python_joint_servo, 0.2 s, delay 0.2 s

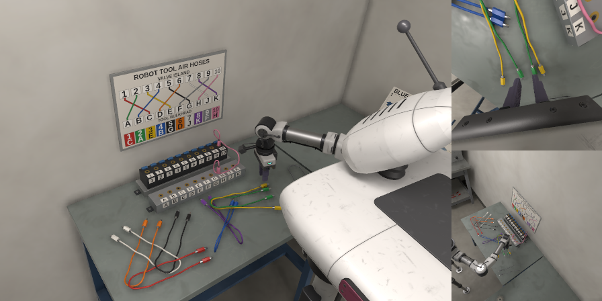R joints 66 98 -92 103 -86 90 -40, 725 -144 107, -1 -8 -100, 97 -22 1, 24. Torso joints 620. Base. Camera -142 542 1025, 69 -41 -60, -47 -88 6
arm.servo_j([1.151, 1.709, -1.609, 1.795, -1.504, 1.564, -0.706])
arm.gripper.move(0.024)
torso.move(0.620)
base.move(0.000, 0.000, 0.000)

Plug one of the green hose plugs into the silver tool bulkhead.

arm.servo_j([1.175, 1.734, -1.682, 1.930, -1.610, 1.562, -0.765])
